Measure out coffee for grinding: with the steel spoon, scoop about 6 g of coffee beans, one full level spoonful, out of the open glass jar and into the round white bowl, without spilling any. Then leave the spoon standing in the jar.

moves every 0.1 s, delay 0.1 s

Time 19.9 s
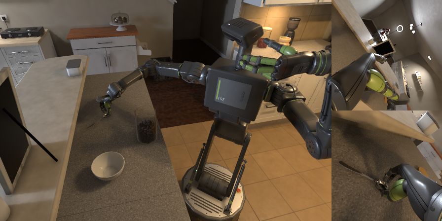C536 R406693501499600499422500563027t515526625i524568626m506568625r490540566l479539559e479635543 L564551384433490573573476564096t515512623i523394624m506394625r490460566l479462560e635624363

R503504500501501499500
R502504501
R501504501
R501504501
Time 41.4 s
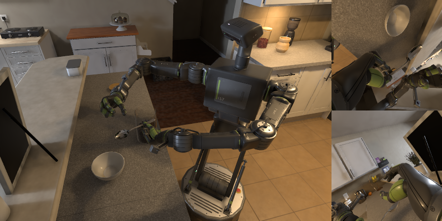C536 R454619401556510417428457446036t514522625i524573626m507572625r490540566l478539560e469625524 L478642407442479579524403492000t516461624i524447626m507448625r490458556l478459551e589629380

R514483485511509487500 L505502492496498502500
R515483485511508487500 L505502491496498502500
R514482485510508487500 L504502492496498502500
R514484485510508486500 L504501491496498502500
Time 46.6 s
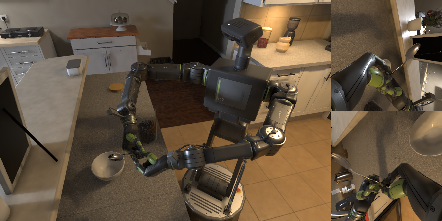C536 R475653378568506427454581464000t515536624i523550626m506552624r490541566l479539559e466621498 L473647371425500566548431555000t516462624i524447625m506448624r490457556l478459551e595631376

Rt501505498i499495498m500499499r500500499l500500499
Rt501511496i499494498m500497498r500500497l501500497
Rt501515495i498493497m499495497
Rt502523491i497489495m499492496r500500497l501501497
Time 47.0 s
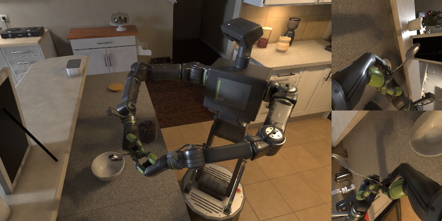C536 R475653378568506427454581464000t515535624i524549625m506550624r490540564l479539558e466621498 L473647371425500566548431555000t516462624i524447625m506449624r490457556l478459551e595631376

Rt503528487i495484493m499489494r500500497
Rr500500497l501501498 Lt500491497i499506498
Rt503528487i494484492r500500497l500500498
Ri496483492l500500498
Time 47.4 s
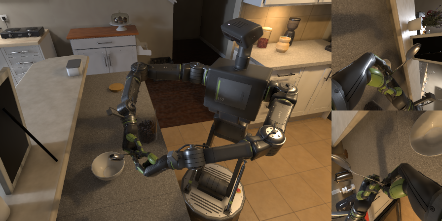C536 R475653378568506427454581464000t515538623i522549625m504549623r491540561l479540555e466621498 L473647371425500566548431555000t516462624i524447625m506448624r490457556l478459551e595631376

Rr500501497l500500498
hold
hold
Rm501489493r499501499l500501499 Lt500495499i499503499m500501499
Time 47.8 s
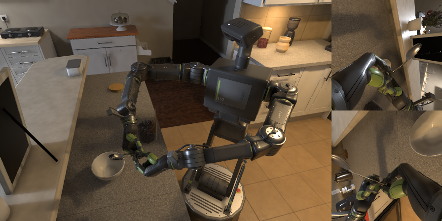C536 R475653378568506427454581464000t515538623i524549625m504549624r491541557l479540552e466621498 L473647371425500566548431555000t516462624i524448626m506448624r490457556l478459551e595631376

Lt501500500i500499500m500501500
Lt500502500i500498500m500498500
Rr500501499l500501499 Lt500504500i500496500m500496500
Lt500510500i500487500m500487500r500501502l500501502
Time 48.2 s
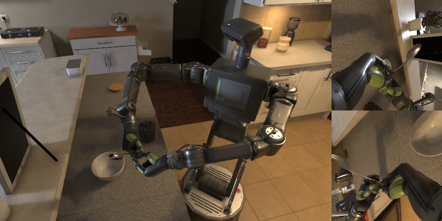C536 R475653378568506427454581464000t515538623i525549625m506549623r490541557l479541551e466621498 L473647371425500566548431555002t516464624i524446626m507447625r490457556l478459551e595631376

Lt499510500i500489500r500503503l500501504
Lt499505500r500502506l500501503
Lr500501504l501501505
hold
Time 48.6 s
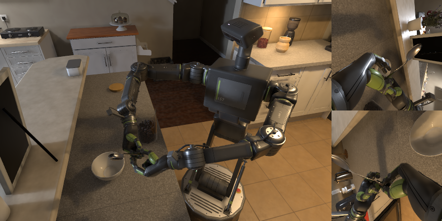C536 R475653378568506427454581464000t515538623i525549625m506549623r490542556l478541551e466621498 L473647371425500566548431555023t515472624i524435626m507435625r490460561l478460555e595631376

Lr500500502l501501504
Li499500500r500500502l500500502
Lr500500502
Lr500500502l500500501
Lr500500502
Lr500500502
L507498497t500512500i500488500m500488501
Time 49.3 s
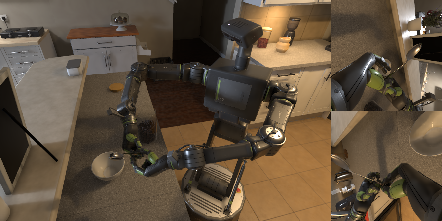C536 R475653378568506427454581464000t515538623i525549625m506549623r490542556l478541551e466621498 L473647371425500566548431555023t515472624i523434626m507435625r490460565l479461560e595631376

L515498490t500524500i500476500m500476501
R502497502 L525500488499500502500t500533500i500467500m500467500
R502495505501499499500 L535502495497499506500t501528499i500474499m500470499e538507482
R502492509503498498500 L537505511494498510500t500518497e544506481
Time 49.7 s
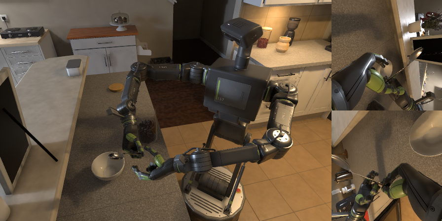C536 R475653379568506427454581464000t515538623i525549625m506549623r490542556l478541551e466621498 L480648367425499566549433556080t515500626i524405626m507406626r490460566l479461560e601632373

R501489512504497497500 L532507531492497514500t500508498i500493498
R501488513504496496500 L525508545491497516500
R500489514504496496500 L523507550492498516500e512476495
R499489514504496496500 L522507550492499516500e501477498
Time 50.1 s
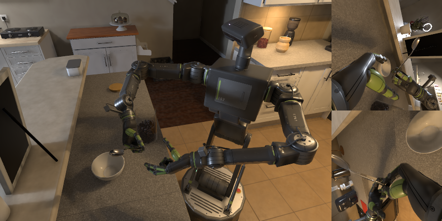C536 R475649384572506430460585467000t515538623i525549625m506549623r490542556l478541551e466620501 L493651380423491563558451565096t515513623i524395624m507394625r490460566l479461560e618630366

R500488514504496496500 L521510549491498515500e495493500
R501489515505495496500 L519513551490499514500e492509502
R502484516505495496500t502527488i493482491r500501500 L513509551488501512500e486513504
R502485518506494495500 L505512552487504509500e478513507
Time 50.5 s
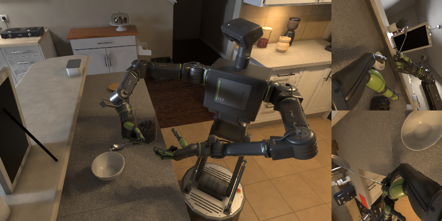C536 R475644390576506435468590470000t515538623i525549625m506549623r490542556l478541551e466619503 L501655401424484563565474571096t515513623i524394624m507394625r490460566l479461560e617624366

R501485519507494494500 L496512551485506505500e475513509
R500485519506494494500 L489512548484507500500e476514510
R500485518506495495500 L483510543485508497500e476510511
R501486516505495496500 L482510538485509495500
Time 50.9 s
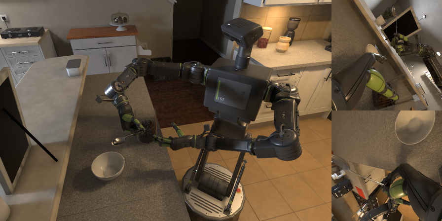C536 R475639398582505442478595477000t515537624i524549625m506549623r490543556l478541551e466617505 L498661423431496572572493569096t515513623i524394624m507394625r490460566l479461560e607630370

R502488513504496496500 L485508531487507495500
R502491511504496497500 L488506524490505496500
R501493508503497498500 L492504517493504497500
R502495504 L496502510496503498500
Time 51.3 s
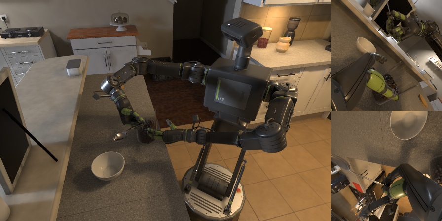C536 R475634404585504448484597482000t515537624i524549625m506549623r490543556l478541551e466616506 L492665435438512578578499562096t515513623i524394624m507394625r490460566l479461560e596627375

hold
hold
R502499501500500500500
hold
hold
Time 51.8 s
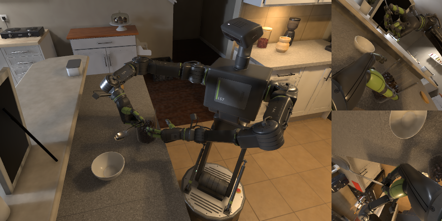C536 R475634404585504448485597483000t515537624i524549625m506549623r490543556l478541551e466615506 L491666437440515579580500560096t515513623i524394624m507394625r490460566l479461560e594625377

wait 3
R502499500 Li500499500
Lt500505498i500493497m499496499r500500504
Lt500514493i499484491m499488494r498493526l501502511
Lt500519488i498481487m498483489r496461547l497483538
Lt502518486i498481485m498484487r498420536l493442541
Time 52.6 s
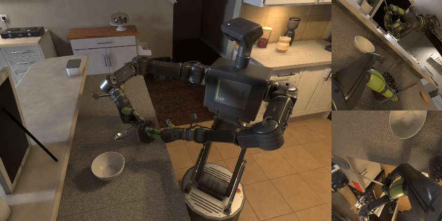C536 R475634404585503448485597483000t515537624i524549625m506549623r490543556l478541551e466615506 L491666437440515579580500561096t515518621i523389622m506389623r489460574l479462562e594625377

Lr499418510l488418514
Lt500505494m499492493l493433486
Lt498502498l498468479
Lt499501499m500497498r500494497l501491490
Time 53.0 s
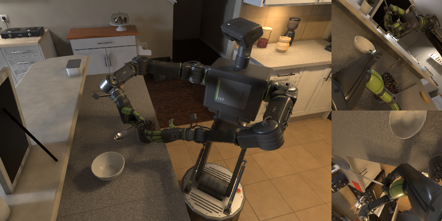C536 R475634404585503448485597483000t515537624i524549625m506549623r490543556l478541551e466615506 L491666437440515579580500561096t516536607i521371608m504372610r488375608l468385594e594625377

L499501503r500498499
L495507509l499496496
L491513515e489521509
L488517519e490535511
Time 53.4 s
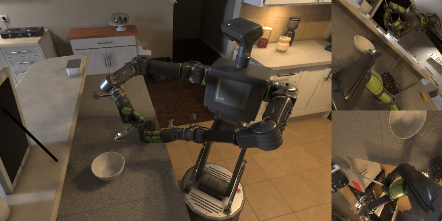C536 R475634404585504448485597483000t515537624i524549625m506549623r490543556l478541551e466615506 L490667438440515579580500560096t516536606i521370607m504370608r488369605l470377586e592627378

L487519521l500499499e491542514
L487519521e492539516
L488518520e492536518
L489515518e493532518
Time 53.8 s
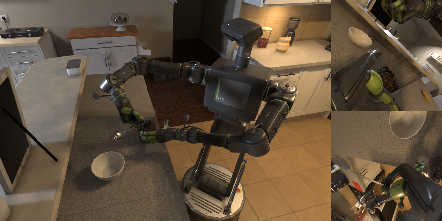C536 R475634405585503448485597483000t515537624i524549625m506549623r490543556l478541551e466615506 L484676447440515579580500560096t516536606i521370607m504369608r488369605l469375583e588642383

L490512516e494526517
L492509514e495522516
L494506512e496518514
L495505511e496514513
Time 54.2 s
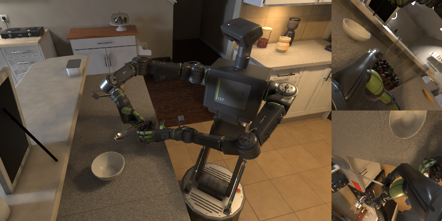C536 R475634405585503448485597483000t515537624i524549625m506549623r490543556l478541551e466616505 L479682454440515579580500560096t516536606i521370607m504369608r488369605l469375583e586654390

Rt503527488i493481491 L497503508e497510510
hold
hold
hold
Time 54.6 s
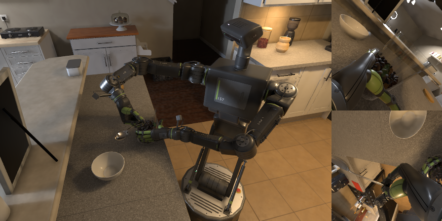C536 R475634404585503448485597483000t515537624i524548625m506548623r490543556l478541551e466616505 L477683457440515579580500561096t516536606i521370607m504369608r488369605l469375583e586658394

Lt500493507i500501501m500511509r500511509l503509510
Lt500488510m500512510r500512510l503510511
Lt500489509m500512510r500512509l502511511
Lt500491505m500500499l500499499
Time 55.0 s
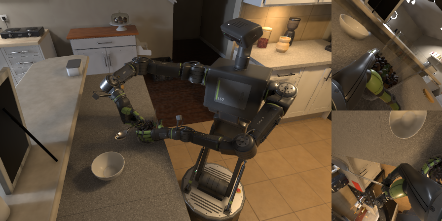C536 R475634404585503448485597483000t515537624i524548625m506548623r490543556l478541551e466616505 L477683457440515579579500561096t515531612i521370607m504376615r488377612l471381591e585658394

Lt500494503r500498498
L502499503
Lt500496502
Lt500496503
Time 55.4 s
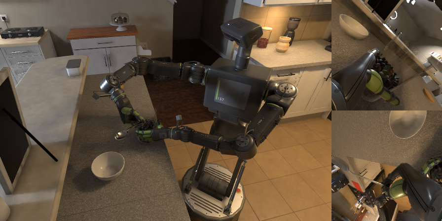C536 R475634405585503448485597483000t515537624i524548625m506548623r490543556l478541551e466616506 L477683457440515579580500560096t515521618i521371608m504377614r488379612l471381590e585658394

Lt500496503
hold
Lt500498501
R502499501 Lt500487503
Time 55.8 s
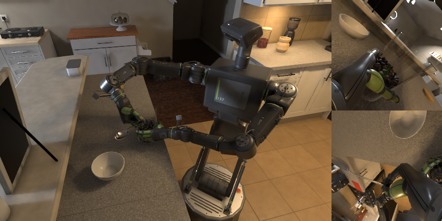C536 R475634405585503448485597483000t515537624i524548625m506548623r490543556l478541551e466616505 L477684457440515579580500560096t515517621i521371608m504377614r488378612l471380590e585658394

Lt500486503
hold
Lt500506498i500503501l500501501
Lt500502499i499509505m500505502r500502501
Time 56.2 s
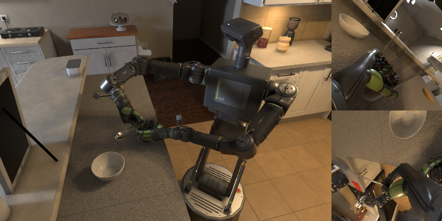C536 R475634405585504448485597483000t515537624i524548625m506548623r490543556l478541551e466616506 L477683458440515579580500560096t516506623i521371608m504376614r488377611l471380590e585658394

Lt501484502i499515508m500509503r500504502l500502502
Lt502470503i499517508m500511503r500505502
Lt501473502r500504502
Li500514506m500511503r500504502l501501501
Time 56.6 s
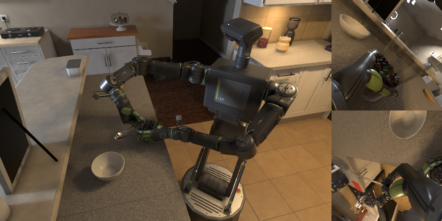C536 R475634404585503448486597483000t515537624i524548625m506548623r490543556l478541551e466616506 L477684457440515579580500561096t516503623i521379612m504380615r488380613l471382592e585658394

hold
Li500515506m500512503r500505502l500502501
Ri494483491m499488492 Lt500477501i500515506m500512503l500502502
hold
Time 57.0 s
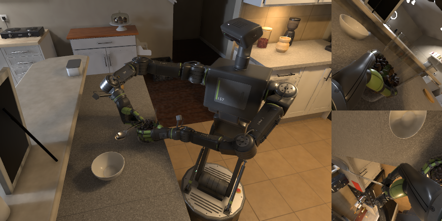C536 R475634405585503448485597483000t515537624i524548625m506548623r490543556l478541551e466616506 L477684457440515579580500561096t516502623i521381613m504381616r488381613l472384593e586659394

Lt501474501i500514506m500510503r500502501
Lt501473501i500514506l500502501
hold
Rt502527488i494482491m500487492
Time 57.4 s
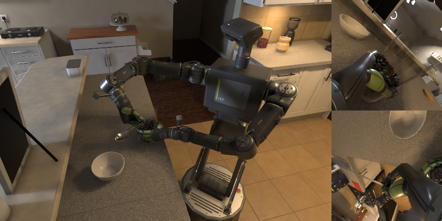C536 R475634405585503448485597483000t515537624i524548625m505548623r490543556l478541551e466616506 L477684457440514579580500561096t516503623i521381614m504382616r488382613l472386595e586659394

Lt501472501i500515506m500510503r500503501l500501501
hold
L502495499
L504486497t501470500i500515506m500511503r500502501e501492494
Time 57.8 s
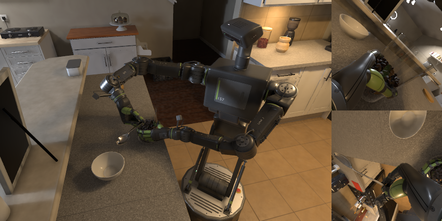C536 R475634405585503448485597483000t515537624i523549625m505547623r490543556l478541551e466616506 L477684457440514579580500561096t516503623i521382614m504382617r488382614l472387595e586659394

R501498501 L507475492499500500500e502485488
R500496503499500500500 L511468484497499502500t503470500i500516506l500501501e506477481
R496494506498500500500 L515468474495498503500e511475477
R491492509498500500500m499489493 L518475464492497504500e517476475
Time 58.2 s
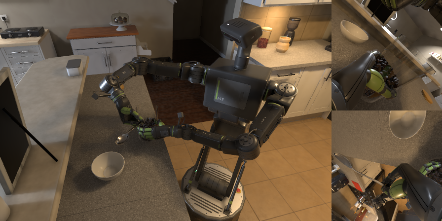C536 R474634405585503448486597482000t515537624i523549625m505547623r490543556l478541551e466616506 L479676453440516578579501561096t512504623i520383615m503383617r487382614l472387595e587653389

R487491511497500500500 L520483457490497505500t503468500i501516506m501511503e519473475
R486490513497499500500 L521488453489497506500e520468476
R486490513497499500500m498492495 L520489453489497506500e520471480
R485489514496500499500 L520489452488496506500t504466500i501516506m501512503e525481482
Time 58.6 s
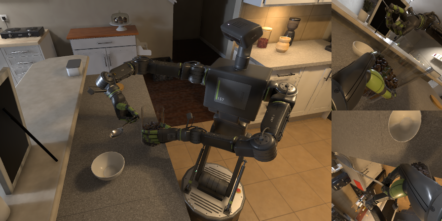C536 R468630410586501449486597478000t515537624i523549625m507547623r490543556l478541551e466616508 L487669433434522572575517564096t511505623i520384615m503384618r487383614l472387596e599638375

R486490514496500499500 L521490453488496506500e529492484
R488492514497499499500 L521490452488496506500t504465501i500517507m501512504r500502501e532502486
R492493512 L518491452488496506500
R496496512500498499500 L515492452487495507500t504464500i501518506m501513503l500502502
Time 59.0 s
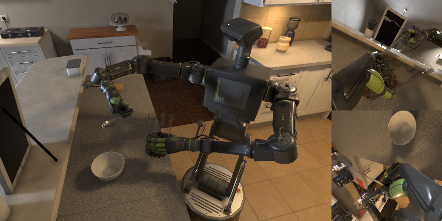C536 R461627416586497449488596474000t515537624i523549625m508548623r490543556l478541551e467616510 L495666412428528563569534564096t511506623i520384616m503384619r487383614l472387596e612636368

R501500512501497498500 L512493453486495507500t505463500i501519506m501513503
R507505511502497497500 L509494457485495507500
R513508510504496497500 L506495459485495507500
R518510509505496497500 L502496463486495507500
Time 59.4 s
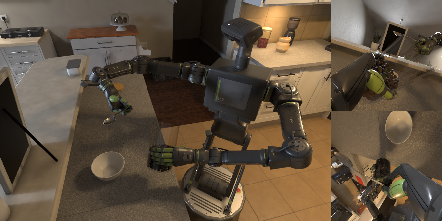C536 R461628420588495452491596475000t515537624i523549625m508548623r490543556l478541551e467617512 L498665394421532553561551560096t513507623i520385617m503385619r487384615l471388597e619638366

R522512508506495496500 L500497465486495508500r500502501l501503502
R524515507507495496500 L497497469486495508500
R527517506507495496500 L495499471486495507500m501512503l500501501
R529518505508495496500 L494500473486495506500l500502501e484501504
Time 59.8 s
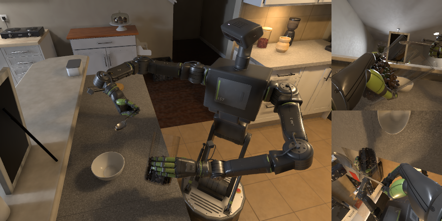C536 R471634423591494458499599485000t515537624i523549625m508548623r490543556l478541551e467619514 L496665376414533538550571551096t514507623i520385617m503386620r487385615l472390598e619640367

R532519505509494496500 L493500473486495507500e482503506
R533520505509494496500 L492499474486495507500e479505507
R533520505508494496500e500501498 L492501475487495507500
R533521505508494495500 L492501475487495507500t502460501m501512503r500501501
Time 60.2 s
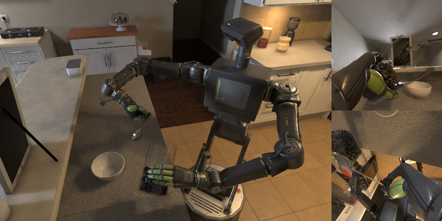C536 R482642425593493464506600496000t515537624i523549625m508548623r490543556l478541551e467620515 L493666365409531527540582540096t514508623i520386617m503386620r487385615l472391599e613641369

R532519504508495496500 L492500476487495506500
R529518504508495496500 L493500478488496505500
R524514504507496497500 L495499482490496505500i500518506m501513502r500502501l500501501
R519510503505497498500 L497498487492497504500
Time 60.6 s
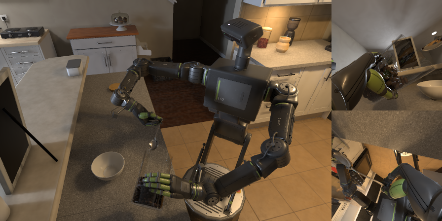C536 R495651427595490470513599508000t515537624i523549625m508548623r490543556l478541551e467621513 L488668354405527516531591526096t515508623i520386617m503386621r487386616l472392599e604645374

R512505502502498499500 L499498493495498502500
R506501502t501527488i495482492 Lr500502501l500501501
hold
hold
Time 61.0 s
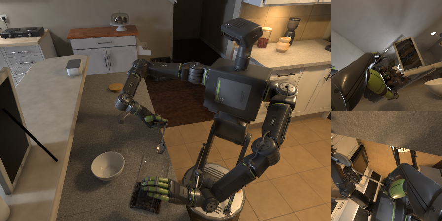C536 R500654428596489473515598514000t515537624i523548625m508548623r490543556l478541551e466622512 L486668350404525511527594520096t516509623i520386618m503387621r487387617l472392600e598647378

Lt501458500i500518505r500502501l500500499
hold
L502497501499500501500
Lm501512502r500503501l500500501
